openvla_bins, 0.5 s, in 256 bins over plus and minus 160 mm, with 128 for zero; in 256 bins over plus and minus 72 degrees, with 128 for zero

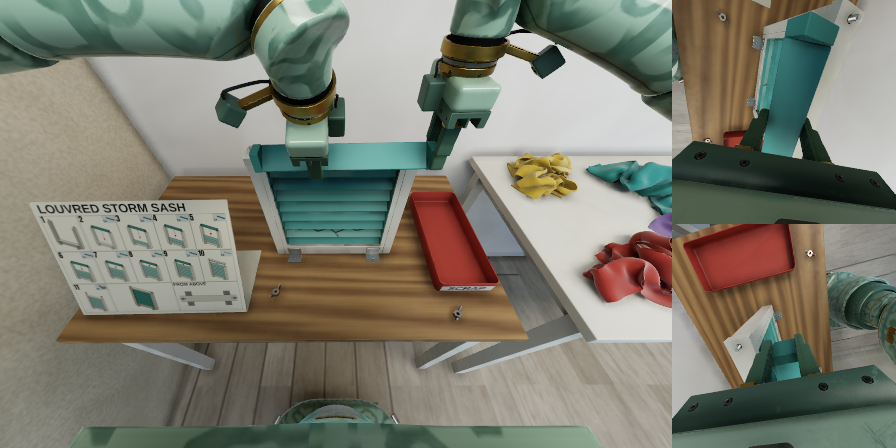R 162 -114 370, 2 64 77, 0 77 -64, 29. L -32 -109 376, 1 26 97, -1 -97 26, 42. Base. Head 0 50. Camera 1321, 0 -64 -77

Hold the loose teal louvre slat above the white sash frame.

128 128 128 128 128 128 102 128 129 128 128 128 128 76 128 128 128 128 128
